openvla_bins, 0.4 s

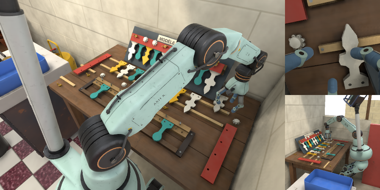R 424 44 822, -6 77 64, -20 -64 75, 69, tips 0 -44 147, 36 21 147, -36 21 147. Base. Camera 676, -2 -70 -71

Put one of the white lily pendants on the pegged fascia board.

112 113 138 120 165 162 133 128 128 128 128 128 128 128 128 128 128 128 128
